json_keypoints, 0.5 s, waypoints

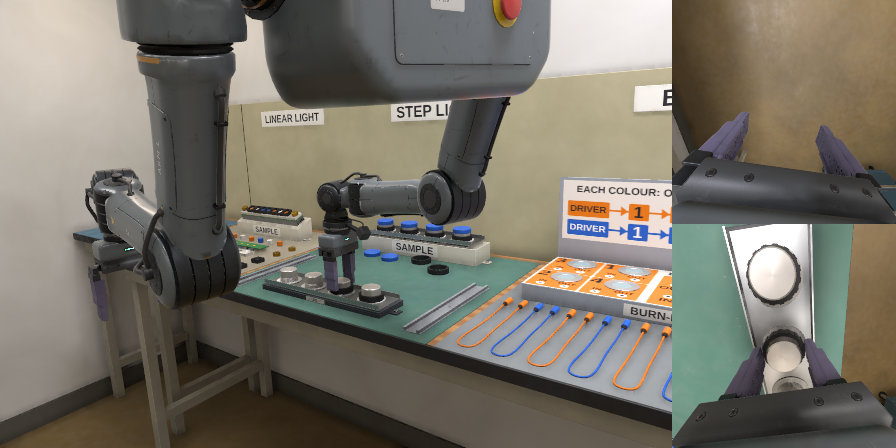R 510 -286 47, 0 0 -100, -24 97 0, 56. L 500 199 132, 0 0 -100, 0 100 0, 94. Base. Camera -436 466 450, 77 -61 -21, -63 -77 -6
{"right": {"points": [510.0, -286.5, 167.1, 518.8, -323.3, 47.0, 500.8, -249.1, 47.2]}, "left": {"points": [499.8, 199.4, 252.1, 499.8, 256.4, 132.1, 499.8, 142.4, 132.1]}, "base": [0.0, 0.0, 0.000]}

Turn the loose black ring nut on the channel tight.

{"right": {"points": [510.3, -286.2, 167.3, 480.8, -307.0, 47.4, 538.2, -265.4, 47.1]}, "left": {"points": [499.7, 200.0, 251.9, 499.7, 257.1, 131.9, 499.7, 143.1, 131.9]}, "base": [0.3, -0.4, 0.000]}
